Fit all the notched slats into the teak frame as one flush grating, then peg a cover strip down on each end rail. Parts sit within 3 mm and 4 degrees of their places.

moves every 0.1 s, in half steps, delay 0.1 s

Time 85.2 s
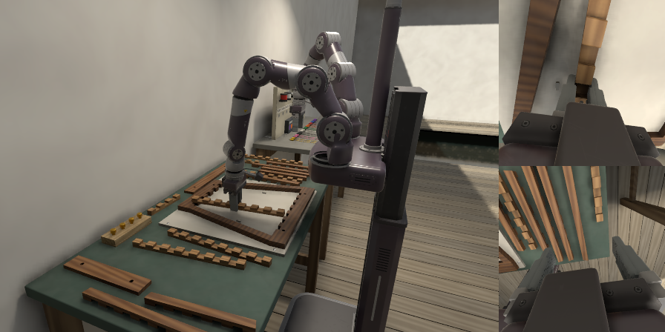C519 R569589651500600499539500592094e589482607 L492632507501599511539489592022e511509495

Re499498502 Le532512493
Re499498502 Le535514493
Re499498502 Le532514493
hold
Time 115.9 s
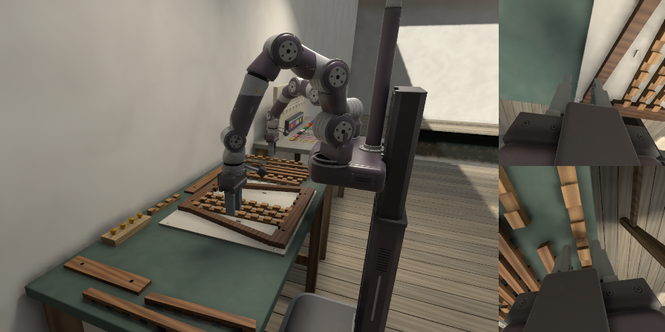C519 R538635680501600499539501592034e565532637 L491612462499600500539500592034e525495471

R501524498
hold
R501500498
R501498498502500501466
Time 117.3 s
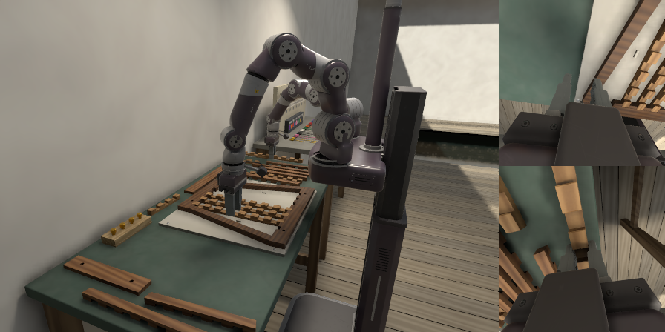C519 R538636679500600500539500592022e565531636 L491612462499600500539500592034e525495471

R479450399
R476472384501500498500
R474490380501500498500
R474498377500500497500
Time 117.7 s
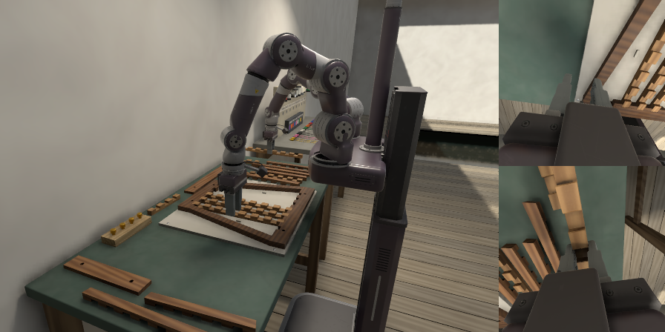C519 R533625658501600502539497592022e560512622 L491612462499600500539500592034e525495471

R474498377500500497500
R474498377501500498500
R474500377
R476500378501500498500
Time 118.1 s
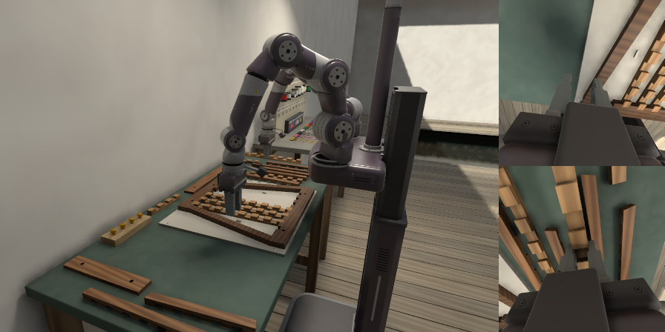C519 R528625635502600504539495592022e554507611 L491612462500600500539500592034e525495471

R477500377
R475498376500498500500
R474498377500498500500
R476500378501500498500
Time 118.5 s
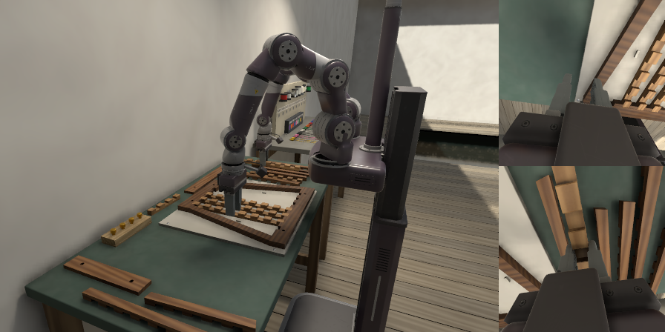C519 R522625610503600506539493592022e547504595 L491612462500600500539500592034e525495471

R476500378501500498500
R477500377
R477500377500500500500
R476500378501500498500
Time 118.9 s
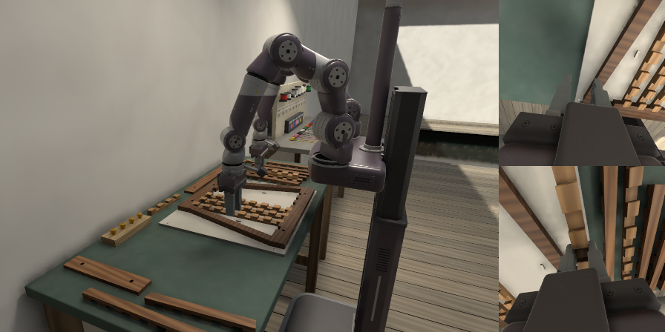C519 R516625584504600509539491592022e543504576 L491613462500600500539500592034e525495471

R474500380
R476500378500500500500
R476502381501498498500
R480514395
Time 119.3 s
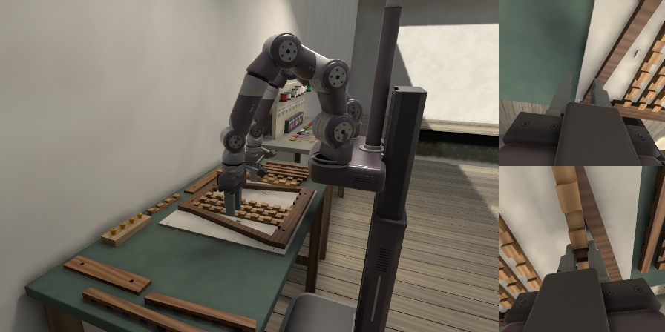C519 R511625558505599511539488591022e541508558 L491613462500600500539500592034e525495471

R486526419500500500500
R491528452
R499520483 L503498503
R503510497
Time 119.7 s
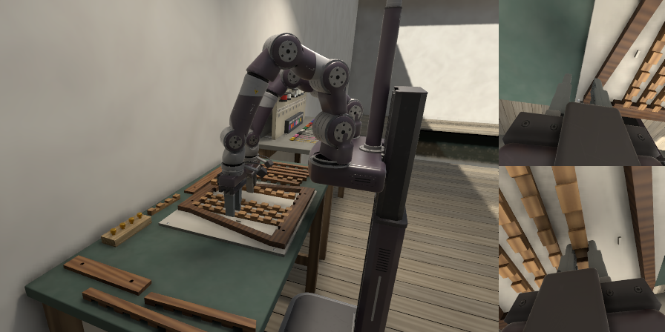C519 R507630540506599512538487591022e540515546 L491613462499600500539500592034e525495471

hold
hold
hold
R503510503
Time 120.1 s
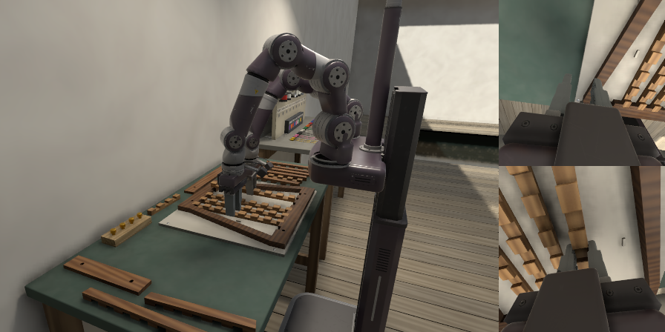C519 R507631540505599512538487591022e539516546 L491613462500600500539500592034e525495471

R505518504
R506514502
R507508498
R507504495
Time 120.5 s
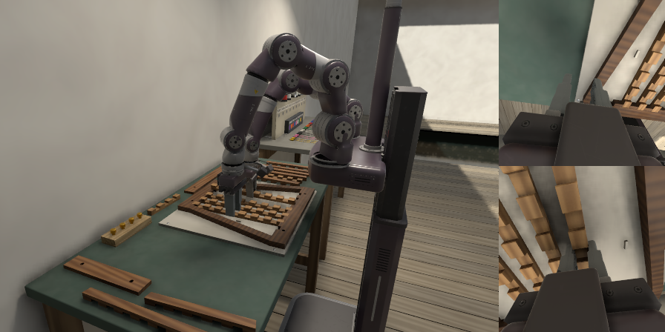C519 R507635540505599512538487591022e539518546 L491613462500600500539500592034e525495471

R502502494497500497500
R501504496490500502500
R501508496485500505500
R501514498485500508500
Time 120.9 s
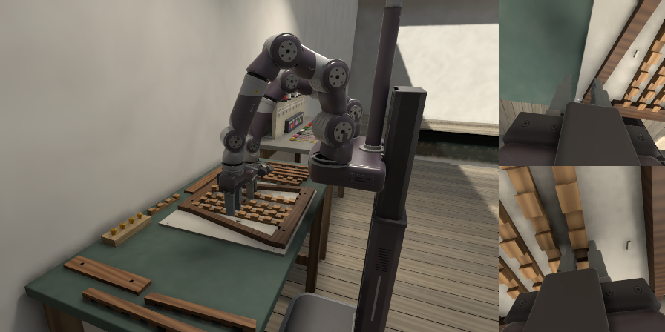C519 R508636540504600506538493592022e538518547 L491612462499600500539500592034e525495471

R501516498489502506500
R501512498493500502500
R503510500
R503506500499500502500
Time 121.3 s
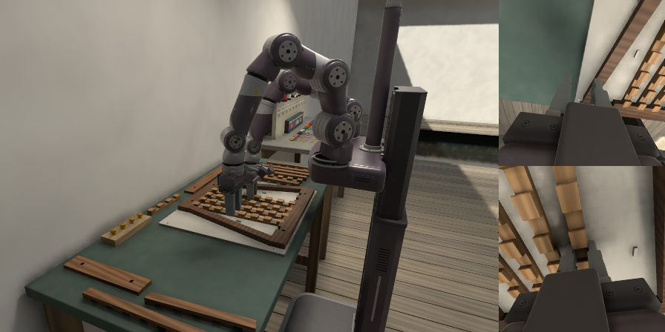C519 R507639540502600500538499592022e537519549 L491613462500600500539500592034e525495471

hold
hold
R501500498500500500510
R501500498500500500507
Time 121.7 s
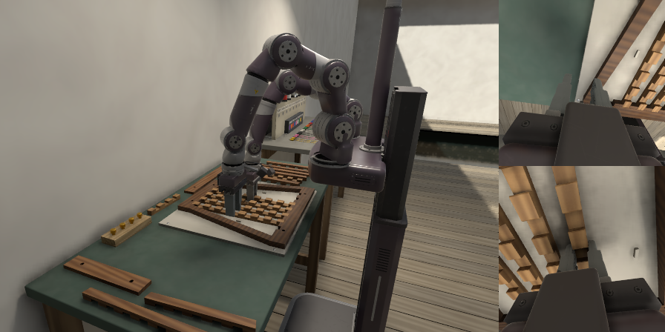C519 R508639540501600500538499592022e537520549 L491613462500600500539500592034e525495471

hold
R503498503
hold
hold
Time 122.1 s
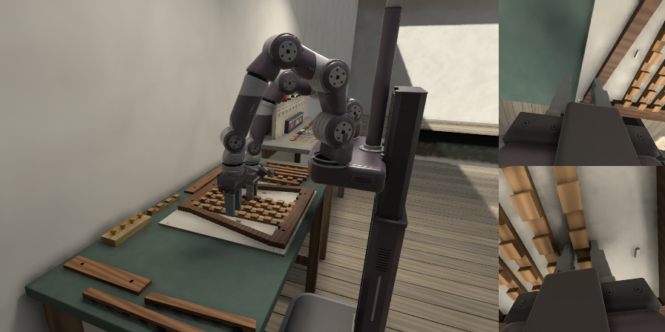C519 R507640539501600500538499592029e537520549 L491613462500600500539500592034e525495471

hold
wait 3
R503498503
hold
hold
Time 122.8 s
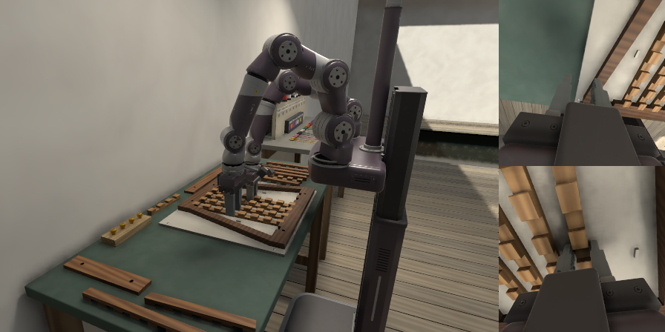C519 R508639540501600500538499592029e537520549 L491613462500600500539500592034e525495471

hold
R502486501
R503468503
R507446514
R511434530500500500505
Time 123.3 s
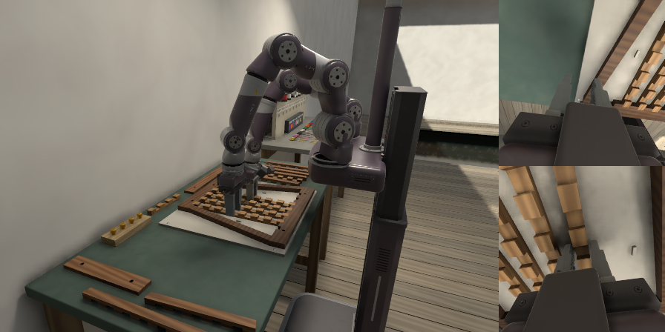C519 R507636540501600500538500592029e538517549 L491613462500600500539500592034e525495471

R520450565
R528474599
R531490620e500474577 Le502500501
R533496627
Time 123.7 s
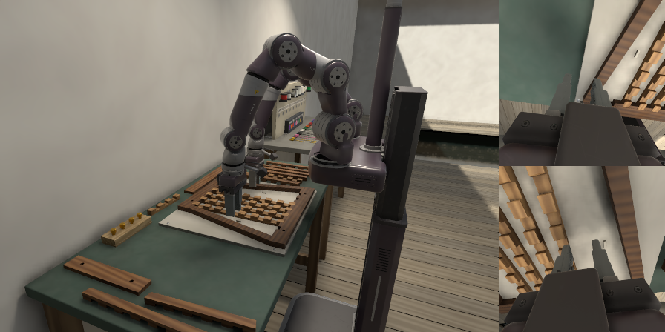C519 R512626556501600500538500592034e542506563 L491613462500600500539500592034e525495471

R536500629
R538500628
R537502625
R536504626
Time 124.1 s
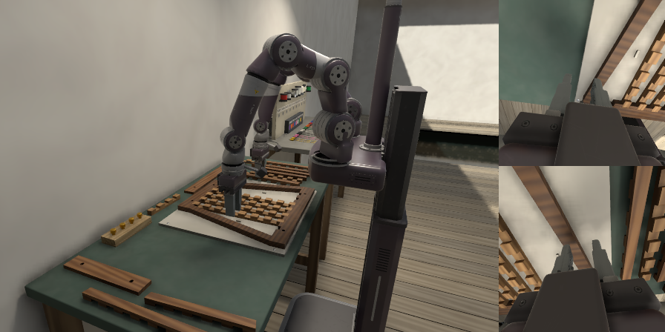C519 R518626580501600499538501592034e543504577 L491613462500600500539500592034e525495471

R536508626
R534510617
R528510587
R517506554
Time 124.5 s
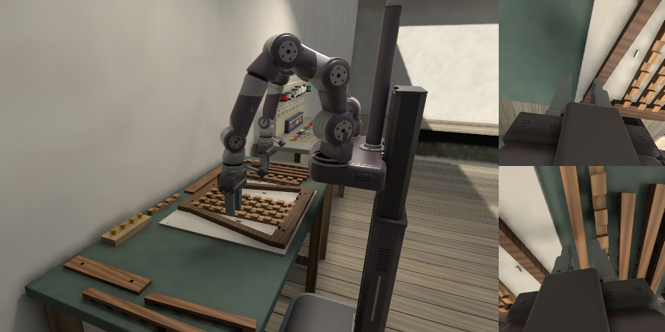C519 R525628605501600499538501592034e548505596 L491613462500600500539500592034e525495471

R509502523
hold
hold
hold
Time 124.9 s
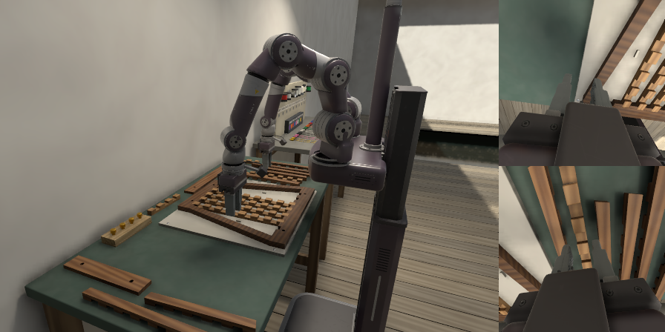C519 R527629612501600500538500592034e549506601 L491613462500600500539500592034e525495471

R502520501
R502542501
R502554501
R502552501
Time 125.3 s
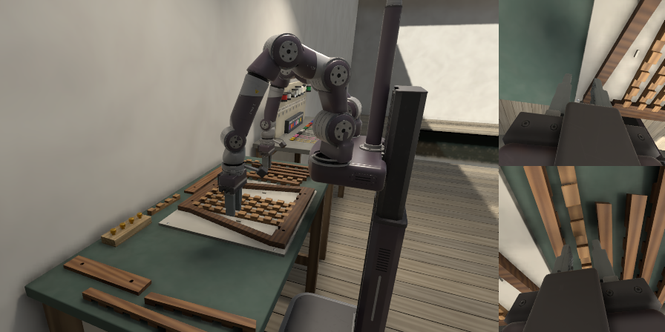C519 R527633612501600500538500592034e547510602 L491613462499600500539500592034e525495471

R503538500
R503522500
R503508500
hold
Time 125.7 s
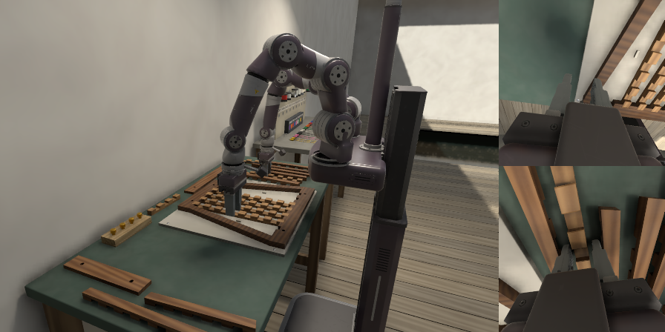C519 R527642613501600500538500592034e544518603 L491613462500600500539500592034e525495471

hold
R500498500502500501466
hold
hold
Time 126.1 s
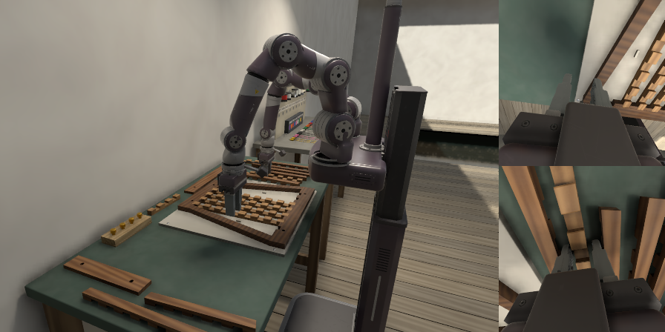C519 R527642613501600500538499592021e544518603 L491613462500600500539500592034e525495471

hold
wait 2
R503486500
R503468500
R501444493
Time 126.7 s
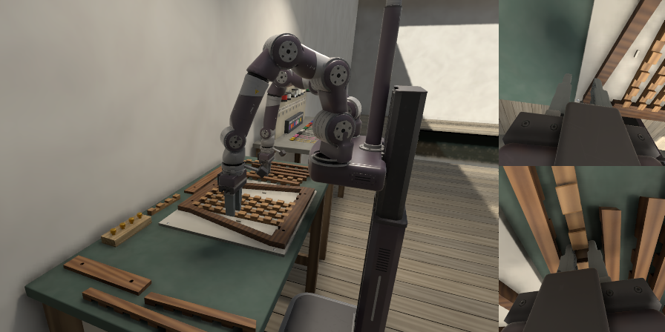C519 R527641612501600500538499592022e544517603 L491613462500600500539500592034e525495471

R497428479
R489434445501500498500
R481452412503500497500
R474474390505500497500
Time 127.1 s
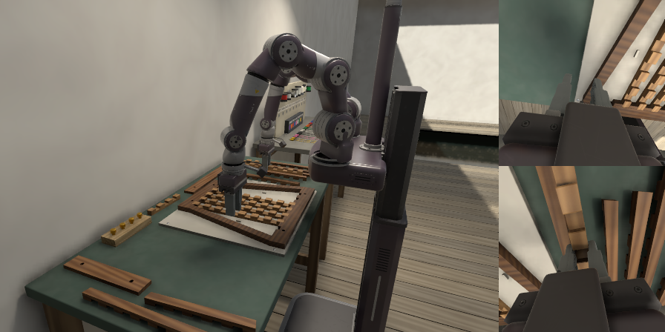C519 R525629607500600501538499592022e548506596 L491612462499600500539500592034e525495471

R471492380505500497500
R473500379505500497500
R473500379504500498500
R474500380504500498500
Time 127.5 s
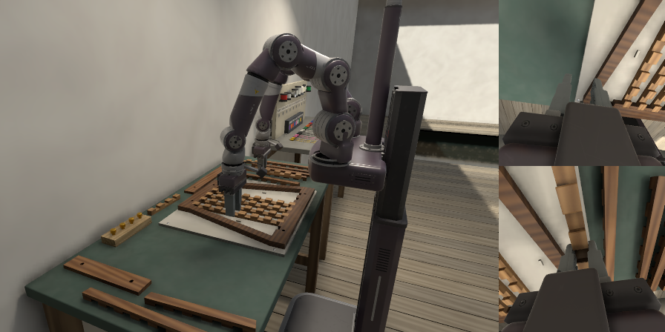C519 R519625583503600507539492592022e544504576 L491613462500600500539500592034e525495471

R475502383503500497500
R478514397501500498500
R483526416501500498500
R491528452
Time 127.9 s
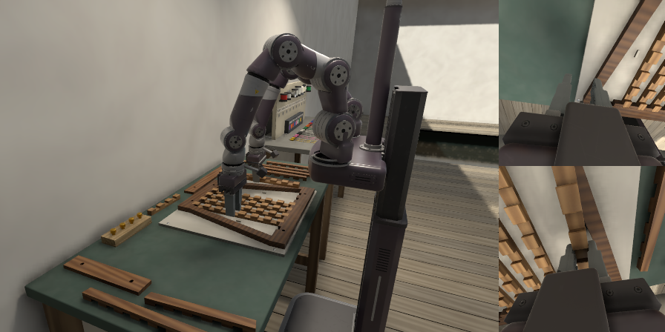C519 R513627557505599511538488591022e541510555 L491613462499600500539500592034e525495471

R497522482
hold
R503502500
hold
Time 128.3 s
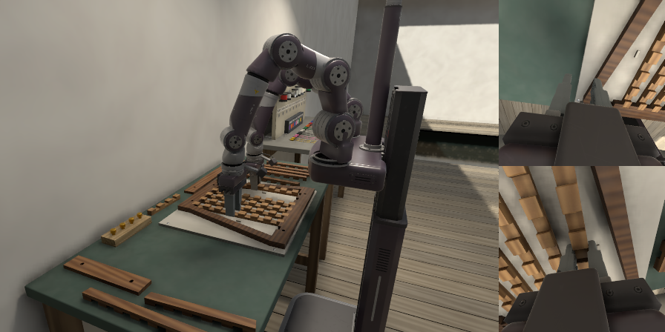C519 R512631552506599511538488592022e540513554 L491613462500600500539500592034e525495471

hold
R503508500
R504518501
R506516500
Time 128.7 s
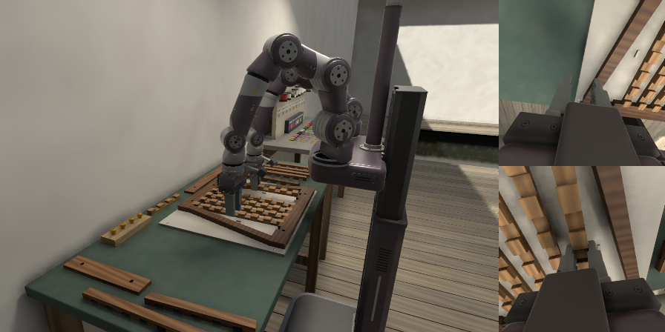C519 R512633552506599511538488592022e539514553 L491613462500600500539500592034e525495471

R507508498
R505502494
R502502494
R504506495493500502500
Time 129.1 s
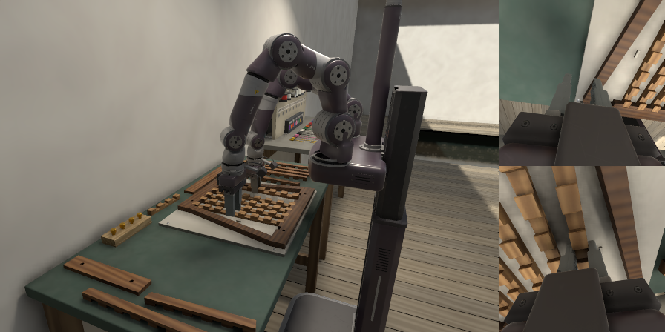C519 R512635552505599511538488592022e539515553 L491613462500600500539500592034e525495471

R504510498486500507500
R504514498485500508500
R503516500489500506500
R504514501493500505500
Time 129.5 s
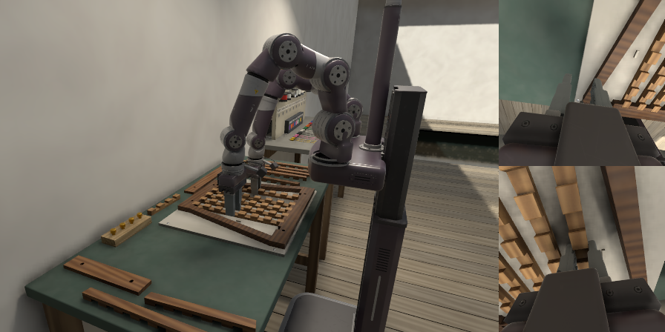C519 R512637551502600502538498592022e538516556 L491613462500600500539500592034e525495471

R504512501
hold
R504502501500500497500
hold
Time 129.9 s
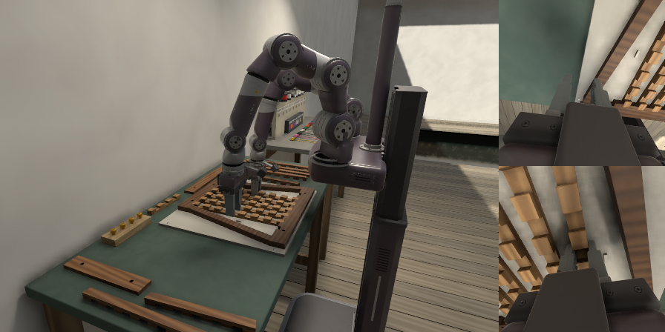C519 R512639551499600501538500592022e538517556 L491613462500600500539500592034e525495471

hold
R504500501500500497510
R504500501500500497507
hold
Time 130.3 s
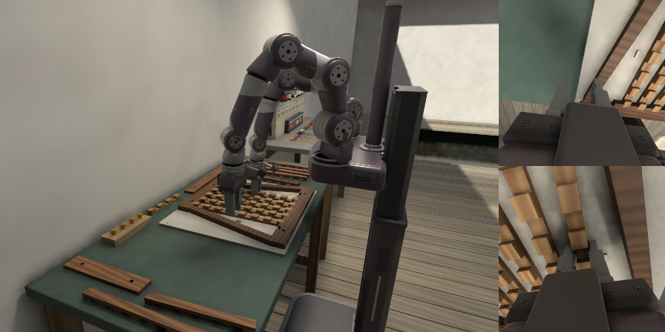C519 R512640551500600501538499592031e538517556 L491613462500600500539500592034e525495471

hold
hold
hold
R503488500
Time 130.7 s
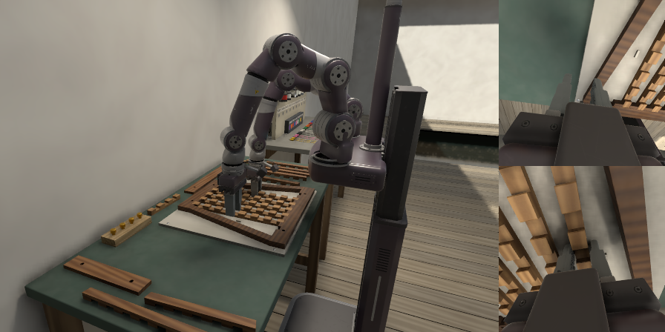C519 R512640551501600501538499592029e537518556 L491613462500600500539500592034e525495471

R502472501
R505450507
R508436518500502500505
R519444545
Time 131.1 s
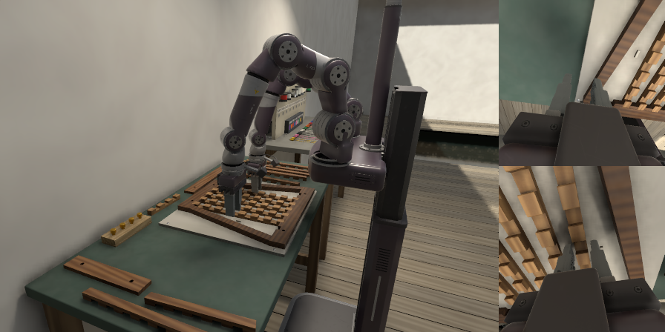C519 R513630553501600500539499592034e541509558 L491613462500600500539500592034e525495471

R530460576500502500500
R537474595500502500500
R539484605500504500500
R540488609
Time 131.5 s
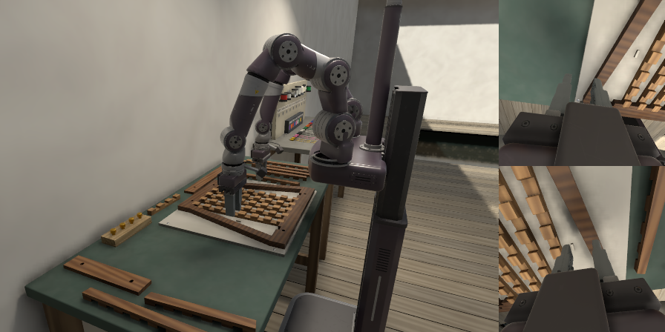C519 R519624569500600500540500592034e545503567 L491613462500600500539500592034e525495471

R542490608501502498500
R542490605501504498500
R538490599
R529492573
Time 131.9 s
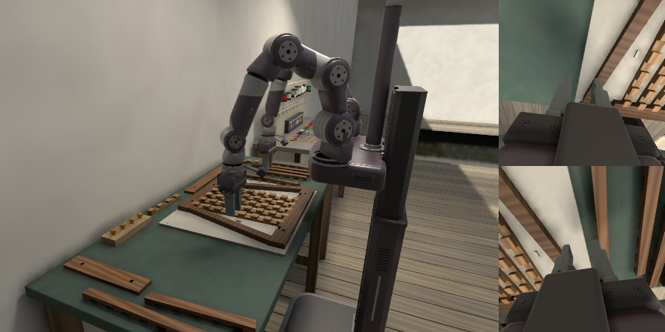C519 R527622591500600499542501591034e550500583 L491613462500600500539500592034e525495471

R517496541
R508498518
hold
hold
